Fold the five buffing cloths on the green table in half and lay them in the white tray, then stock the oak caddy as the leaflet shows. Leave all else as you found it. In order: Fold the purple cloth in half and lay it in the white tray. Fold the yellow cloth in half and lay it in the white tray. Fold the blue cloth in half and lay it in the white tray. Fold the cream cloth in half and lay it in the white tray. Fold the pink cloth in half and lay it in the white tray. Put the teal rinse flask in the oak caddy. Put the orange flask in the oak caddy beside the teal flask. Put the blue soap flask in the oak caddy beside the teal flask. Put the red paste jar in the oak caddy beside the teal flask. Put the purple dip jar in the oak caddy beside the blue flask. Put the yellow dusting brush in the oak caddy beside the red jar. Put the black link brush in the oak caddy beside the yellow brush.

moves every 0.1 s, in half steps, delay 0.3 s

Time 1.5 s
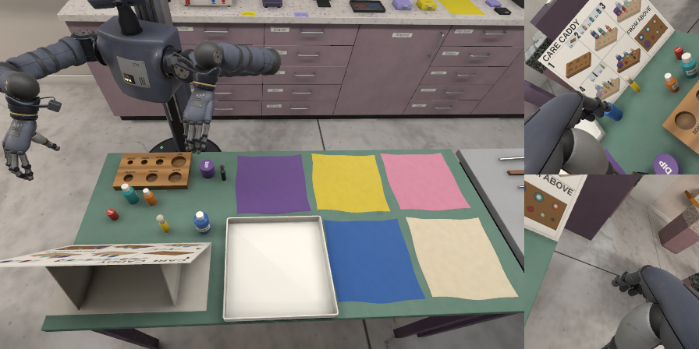C553 R343668385500600500472500404096t515488623i521606624m504606625r487607622l472604602e291645458 L462649398500600500528500596096t515512623i521394624m504394625r487393622l472396602e514637476

hold
R500494500 L500494500
R500482500e500482500 L500482500e500482500
R500466500e500466500 L500466500e500468500
R500454502e500458500 L500454502e500456502
R500450502e502456500 L500450502e498450502
R500454500e502456500 L500454500e498454502
R500466500e500464500 L498466500e500464500
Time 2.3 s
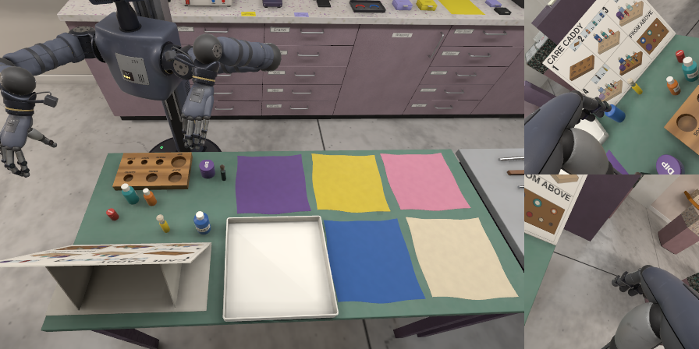C553 R343662385500600500472500404096t515488623i521606624m504606625r487607622l472604602e291641458 L462643398500600500528500596096t515512623i521394624m504394625r487393622l472396602e514633476

R500466500e500466500 L500466500e500466500
R500466500e500466500 L500466500e500468500
R500468500e500468500 L500468502e500468500
R500468500e500468500 L500468502e502468498
R500476500e496470499 L500474500e503476497
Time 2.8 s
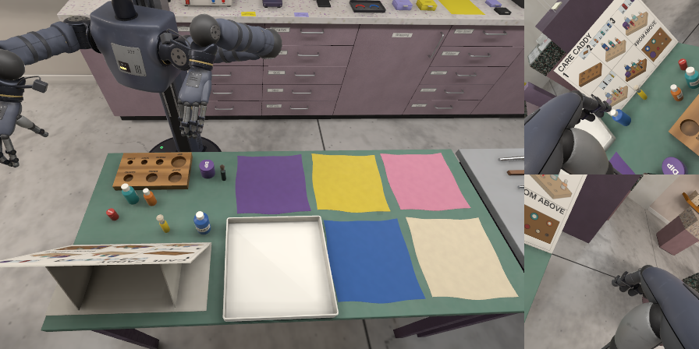C553 R343652385500600500472500404096t515488623i521606624m504606625r487607622l472604602e292630458 L462633398500600500528500596096t515512623i521394624m504394625r487393622l472396602e514621477

R500490502
hold
hold
hold
hold
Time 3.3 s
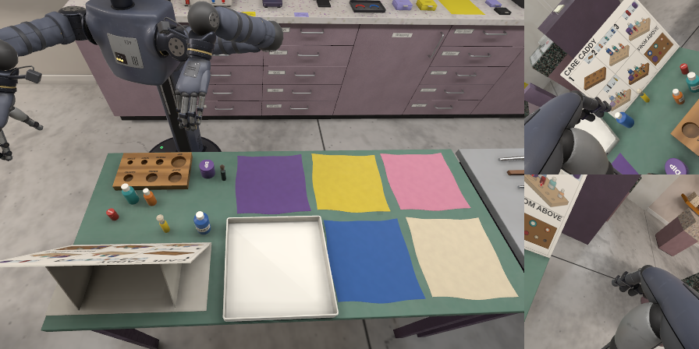C553 R343645385500600500472500404096t515488623i521606624m504606625r487607622l472604602e291623458 L462626398500600500528500596096t515512623i521394624m504394625r487393622l472396602e514615476

R500496500 L500496500
R500488500e500488500 L500488500e500488500
R500472500e500472500 L500472500e500472500
R500458500e500460500 L500458502e500458500
R500452502e500456500 L500452502e500454500
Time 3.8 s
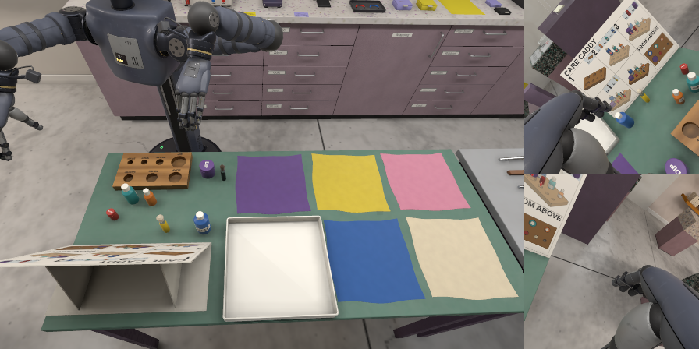C553 R343645385500600500472500404096t515488623i521606624m504606625r487607622l472604602e291623458 L462626398500600500528500596096t515512623i521394624m504394625r487393622l472396602e514614476

R500456502e500458500 L500456502e500458500
R500470500e498466500 L498470500e500470498
R500486498 L498486500
hold
R500500500
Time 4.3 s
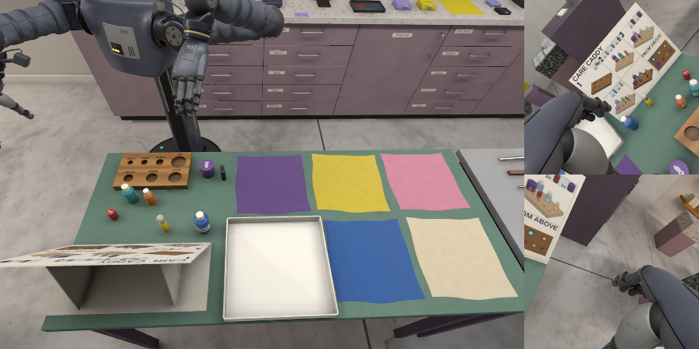C553 R343634385500600500472500404096t515488623i521606624m504606625r487607622l472604602e292613458 L462615398500600500528500596096t515512623i521394624m504394625r487393622l472396602e514604476

hold
L500498500
hold
R502500500500500498500
R506502501499500494500
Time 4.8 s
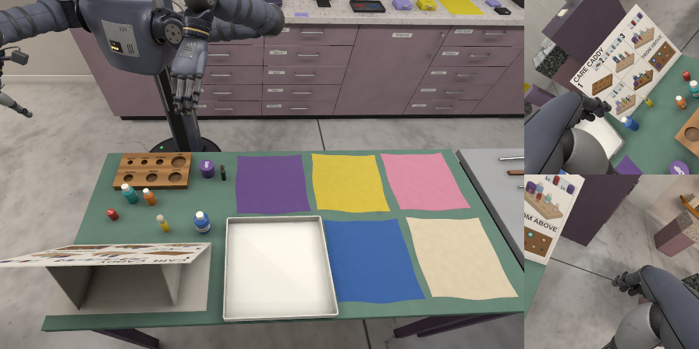C553 R343633385500600500472500404096t515488623i521606624m504606625r487607622l472604602e291611458 L462614398500600500528500596096t515512623i521394624m504394625r487393622l472396602e514602476

R514506501499500485500e491504504
R522508503501500478500e489504506
R532506505502500470500e489506506
R541506507502502462500e489512504
R547502510504504452500e482516508
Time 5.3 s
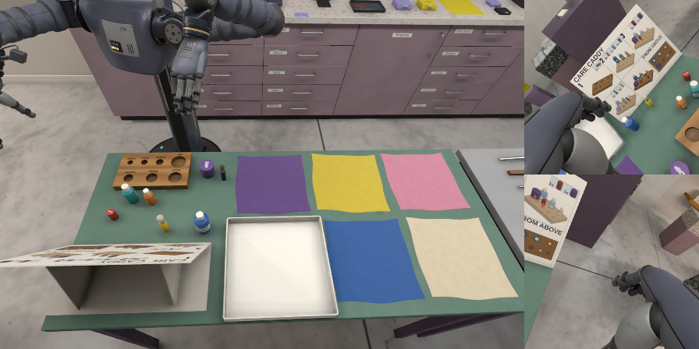C553 R346634385508600500472502404096t515488623i521606624m504606625r487607622l472604602e291611459 L462614398500600500528500596096t515512623i521394624m504394625r487393622l472396602e514602476

R552498513506506444500e479516510
R558490517510508437500e479518510
R561478521516510428500e474520515
R556464523521512421500e471520518
R552450526527516416500e471524518
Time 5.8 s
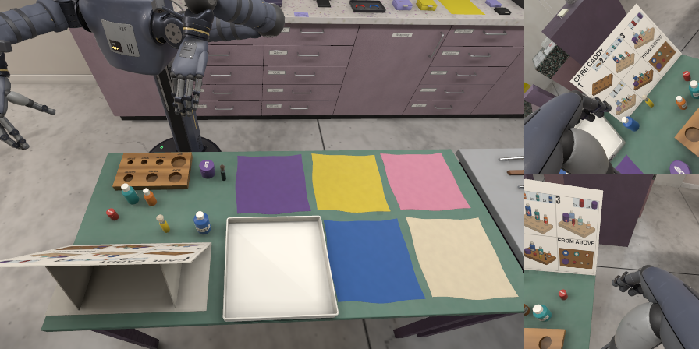C553 R360634388549587503473518406096t515488623i521606624m504606625r487607622l472604602e287614461 L462614398500600500528500596096t515512623i521394624m504394625r487393622l472396602e514602476

R540434523534520409500e471526520
R526422520542520403500e469528522
R507412516549522398500e468530526
R484404507556522395500e465530531
R460406497562522393500e469532530
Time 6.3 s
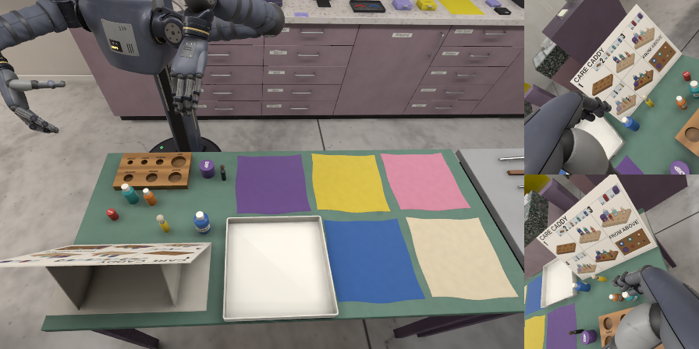C553 R376618394597525506490558419096t515488623i521606624m504606625r487607622l472604602e279620465 L462614398500600500528500596096t515512623i521394624m504394625r487393622l472396602e514602476

R436414486569522390500e471532530
R411428474574520387500e468528536
R391448466576518386500
R380466468577516384500
R380484476577510380500
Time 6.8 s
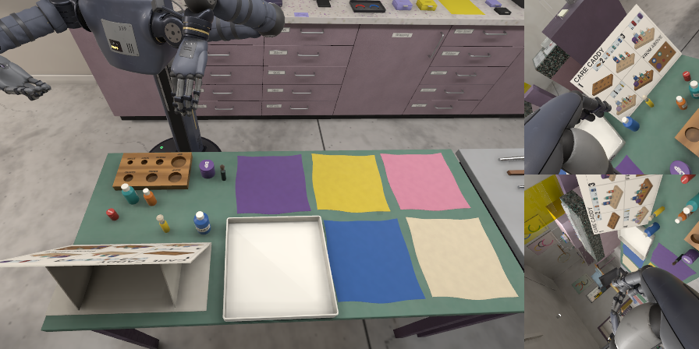C553 R366590392572437471550576458096t515488623i521606624m504606625r487607622l472604602e271628473 L462614398500600500528500596096t515512623i521394624m504394625r487393622l472396602e514602476

R383508483576506379500
R390534490575506381500
R400560497573508383500
R413580506571510389500e484528535
R427596517568512394500e481518539
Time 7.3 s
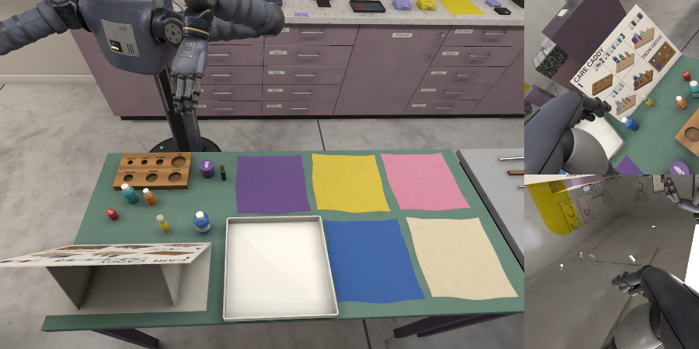C553 R331586383489447416599504485096t515488623i521606624m504606625r487607622l472604602e263635483 L462614398500600500528500596096t515512623i521394624m504394625r487393622l472396602e514602476

R443604528567514400500
R458610540565518408500
R472608551563522416500e487514532
R482604562559524425500
R491596568555524434500
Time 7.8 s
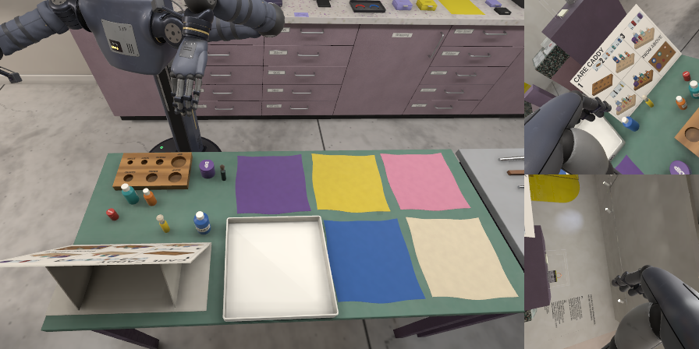C553 R309615387469537412559435452096t515488623i521606624m504606625r487607622l472604602e258642493 L462614398500600500528500596096t515512623i521394624m504394625r487393622l472396602e514602476

R496586573553524444500
R498576573551524452500
R501566572548524459500
R503556568542522468500
R504546564536520475500
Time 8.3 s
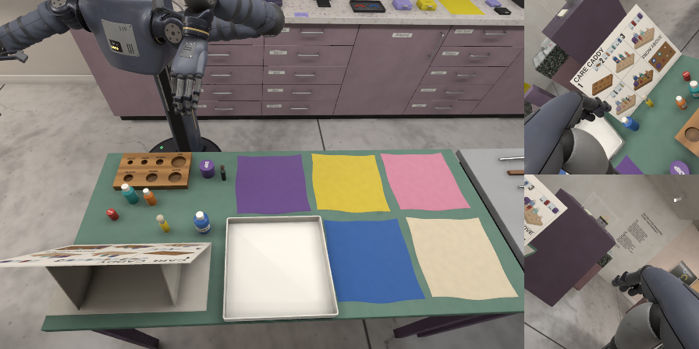C553 R307643406495587452503452412096t515488623i521606624m504606625r487607622l472604602e255646502 L462614398500600500528500596096t515512623i521394624m504394625r487393622l472396602e514602476

R504536556531518482500
R502526546525514487500
R501518535519510490500
R501514525514506493500
R501508513509504498500
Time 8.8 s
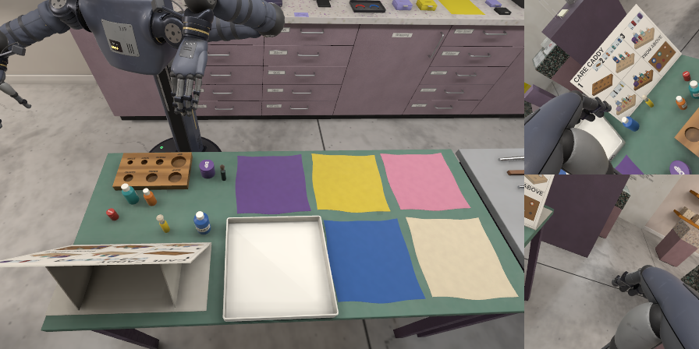C553 R308657425513598483476487404096t515488623i521606624m504606625r487607622l472604602e254647508 L462614398500600500528500596096t515512623i521394624m504394625r487393622l472396602e514602476

R499502504
R500498500500500500500
hold
R500500500
hold
L502504500
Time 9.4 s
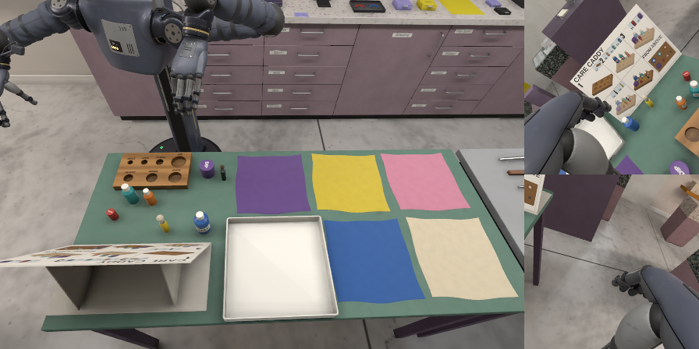C553 R309660430517598491471497404096t515488623i521606624m504606625r487607622l472604602e253646509 L462614398500600500528500596096t515512623i521394624m504394625r487393622l472396602e514602476

L504514499502496502500
L509528496505492505500
L510542494508490508500
L508554492510488510500e506548491
L503566488510486510500e503554486
L492576488512486511500
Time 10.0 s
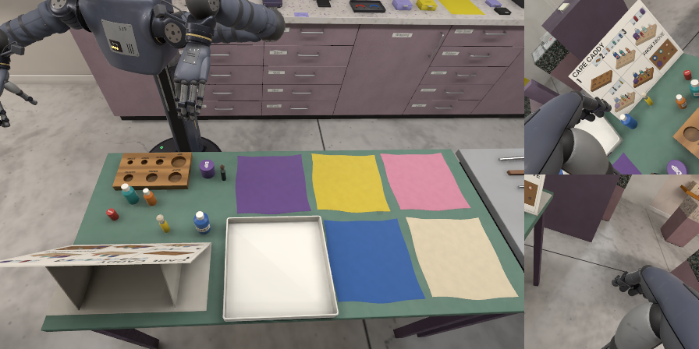C553 R309660430517598491472497404096t515488623i521606624m504606625r487607622l472604602e253646509 L463618397497600502524498597096t515512623i521394624m504394625r487393622l472396602e515606475

Re500500500 L478586487516486512500e492578470
L462592488515488514500e484586462
L439592487514490511500e475586456
L423592489516492510500e463586447
L400580490512496509500
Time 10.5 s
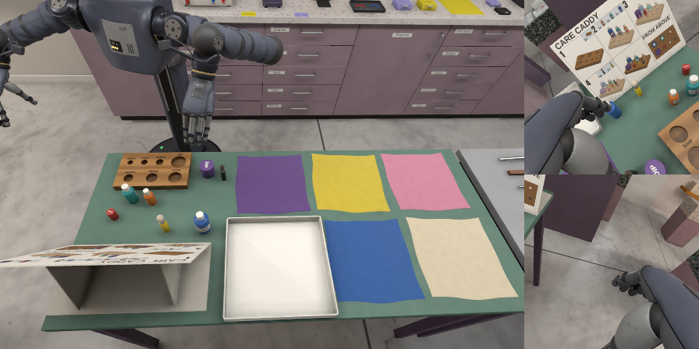C553 R309660430517598491472496404096t515488623i521606624m504606625r487607622l472604602e253646509 L460638395485598513513489599096t515512623i521394624m504394625r487393622l472396602e515623470

L380572494511498506500
L365558501507502504500
L353544509502506502500e416552426
L347530518498508500500e411536427
L347514526494508499500e403524428
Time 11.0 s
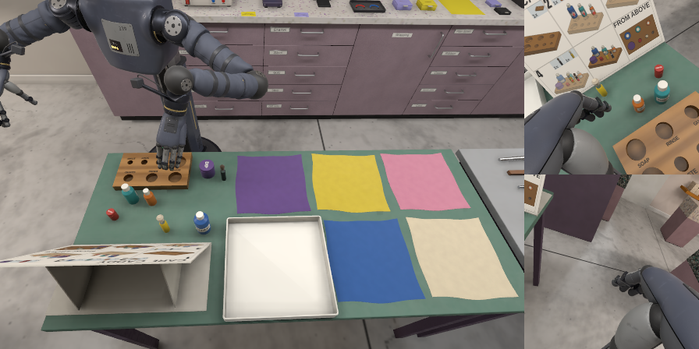C553 R309660430517598491472496404096t515488623i521606624m504606625r487607622l472604602e253646509 L433661393476594525509477597096t515512623i521394624m504394625r487393622l472396602e503646454

L352502533490508500500e400516435
L360494541486510499500e400506443
L373486546484510499500e402494450
L387482549482510498500e409488458
L401482548482510500500e417484466
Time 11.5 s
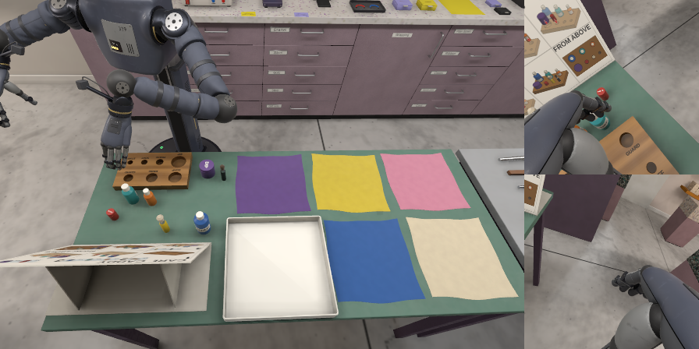C553 R309660430517598491472496404096t515488623i521606624m504606625r487607622l472604602e253646509 L392666399479595522517482597096t515512623i521394624m504394625r487393622l472396602e477655434

L416482545484510500500e426482474
L432484540485508501500e439482480
L447486536487506501500e452482485
L463490527491504502500e465488490
L480494516496502501500e479492495
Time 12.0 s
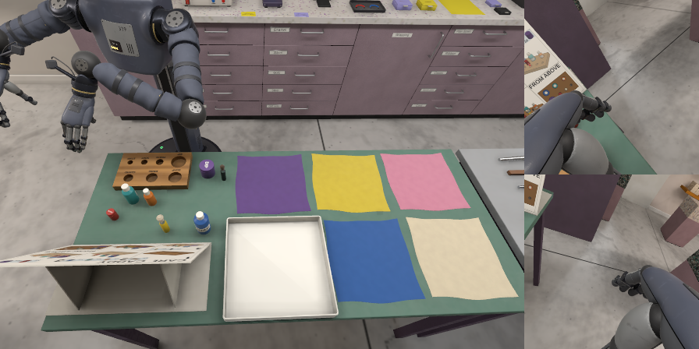C553 R309660430517598491472497404096t515488623i521606624m504606625r487607622l472604602e253646509 L364661411481598508526497597096t515512623i521394624m504394625r487393622l472396602e453652423

L492498507498502500500
L498498502
hold
hold
hold
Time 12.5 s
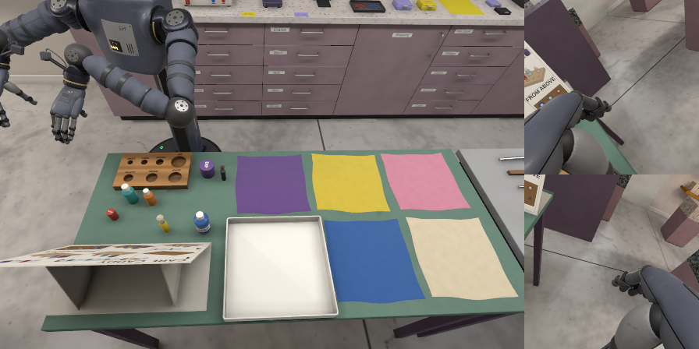C553 R309660430517598491472496404096t515488623i521606624m504606625r487607622l472604602e253646509 L357660416481598502528503596096t515512623i521394624m504394625r487393622l472396602e444649421

B500500503
B501500509
B502500516
B502500522
R502500498 L502500498 B502500527
B503500532
B504500538
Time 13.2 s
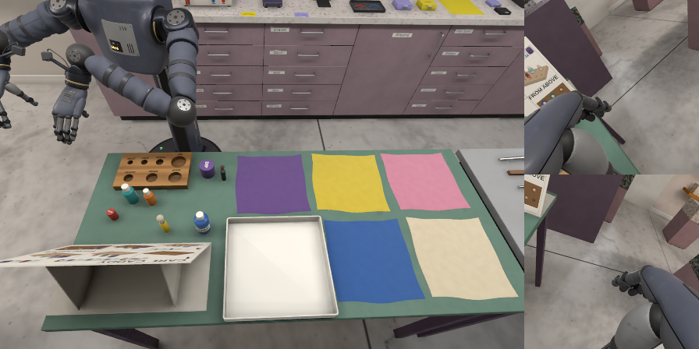C553 R311660428517598492474496404096t515488623i521606624m504606625r487607622l472604602e254646505 L359660415481598502526503596096t515512623i521394624m504394625r487393622l472396602e447649422

B504500543
R502500498 B504500548
L502500500 B505500553
B506500558
L502500500 B506500562
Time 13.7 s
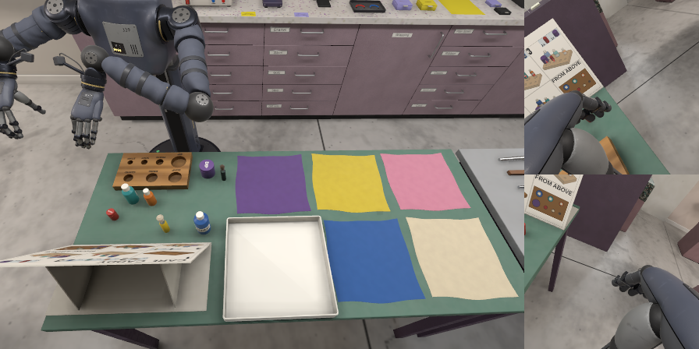C553 R325660417518598494487497401096t515488623i521606624m504606625r487607622l472604602e258646486 L375660410481598499513503599096t515512623i521394624m504394625r487393622l472396602e460649429

B506500566
R502500500 B506501569
B507501572
B507501575
L502500500 B507501578
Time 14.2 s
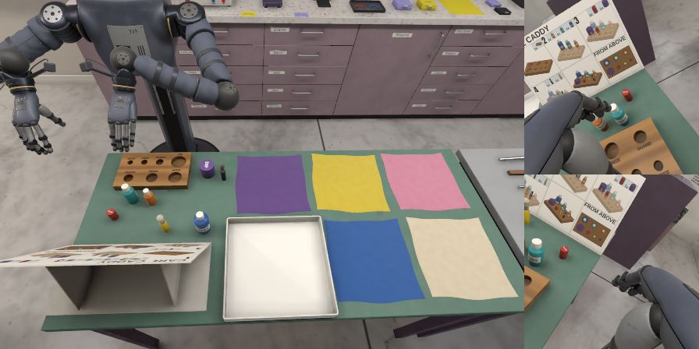C553 R352660402519598498509497400096t515488623i521606624m504606625r487607622l472604602e271646455 L402660407482598495491503600096t515512623i521394624m504394625r487393622l472396602e481649445

B507501580
R502498500 B508501581
R502498500500498500500 B508501582
B508501584
B508501585
